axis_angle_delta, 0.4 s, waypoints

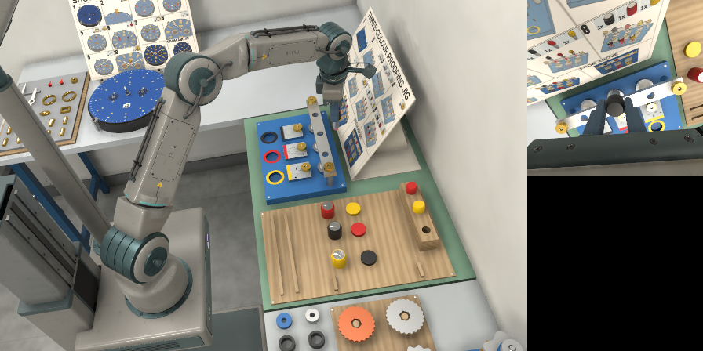R 559 364 159, 0 0 -100, -28 -96 0, 26. Base. Camera 400 -576 1037, -4 66 -75, 99 -10 -14

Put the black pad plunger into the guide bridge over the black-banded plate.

position: -4.3 9.3 -0.9; rotation: 0.26 0.03 0.97 1.3; gripper: 0.0
base: 0.0 0.0 0.0
